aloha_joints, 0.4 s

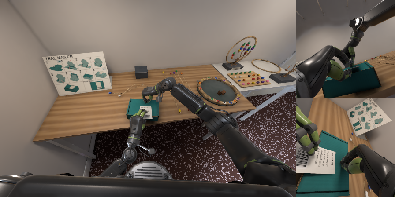R joints 51 17 -56 79 67 -62 -26, 522 27 880, 2 8 -100, 33 94 8, 0, tips 15 43 124, 24 50 125, 6 50 125, -10 43 57, -22 42 52. L joints -15 16 -41 112 -103 -34 116, 402 32 898, 84 -29 -45, -50 -11 -86, 25, tips 16 -24 124, 23 -64 125, 7 -64 125, -10 -41 63, -22 -40 57. Torso joints 453. Base. Head 2 50. Camera 98 3 1418, 64 2 -77, 4 -100 0
[-0.265, 0.271, -0.711, 1.963, -1.804, -0.598, 2.025, 0.26, 0.016, -0.024, 0.124, 0.023, -0.064, 0.125, 0.007, -0.064, 0.125, -0.010, -0.041, 0.063, -0.022, -0.040, 0.057, 0.898, 0.293, -0.973, 1.383, 1.173, -1.082, -0.462, 0.00, 0.015, 0.043, 0.124, 0.024, 0.050, 0.125, 0.006, 0.050, 0.125, -0.010, 0.043, 0.057, -0.022, 0.042, 0.052, 0.453, 0.000, 0.000, 0.000, 0.036, 0.874]

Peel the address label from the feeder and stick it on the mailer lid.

[-0.323, 0.300, -0.746, 2.008, -1.847, -0.641, 2.033, 0.22, 0.015, -0.028, 0.124, 0.023, -0.064, 0.125, 0.007, -0.065, 0.126, -0.010, -0.041, 0.065, -0.021, -0.040, 0.059, 0.897, 0.291, -0.974, 1.376, 1.173, -1.079, -0.468, 0.00, 0.016, 0.052, 0.121, 0.022, 0.046, 0.123, 0.006, 0.046, 0.123, -0.010, 0.043, 0.057, -0.022, 0.041, 0.052, 0.453, 0.000, 0.000, 0.000, 0.035, 0.874]
